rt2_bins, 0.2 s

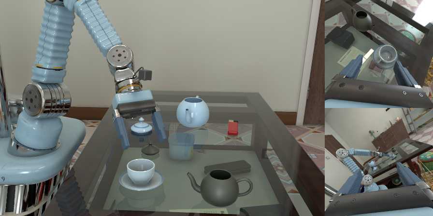R 395 -110 305, -11 99 -7, 91 7 -42, 94. L 337 543 83, 60 33 -73, 48 -88 0, 85. Camera 1102 623 419, -95 -5 -31, -5 100 1

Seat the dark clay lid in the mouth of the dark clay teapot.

0 128 128 128 128 128 128 0 91 128 125 128 128 134 132
